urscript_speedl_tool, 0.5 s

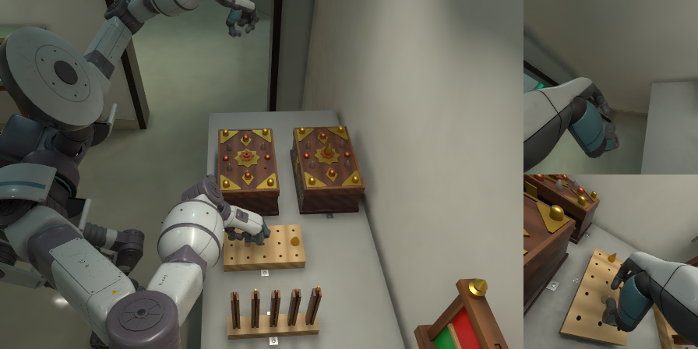R -21 1058 674, 0 100 1, 99 0 -11, 11, tips 24 36 134, 26 80 135, 9 54 93. L -53 755 1364, -1 100 0, -72 -1 -69, 10, tips 24 -37 133, 26 -79 135, 9 -54 93. Base. Camera 1130, 2 74 67, 100 -2 0

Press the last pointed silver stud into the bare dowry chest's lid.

speedl(in_tool([0.000, 0.000, 0.045, 0.00, 0.00, 0.00]), a=5) # right
rq_move(231) # right
set_thumb([0.000, 0.000, 0.000]) # right
set_index([0.000, 0.000, 0.000]) # right
set_middle([0.000, 0.000, 0.000]) # right
speedl(in_tool([0.000, 0.000, 0.000, 0.00, 0.00, 0.00]), a=5) # left
rq_move(233) # left
set_thumb([0.000, 0.000, 0.000]) # left
set_index([0.000, 0.000, 0.000]) # left
set_middle([0.000, 0.000, 0.000]) # left
set_base([0.000, 0.000, 0.000])
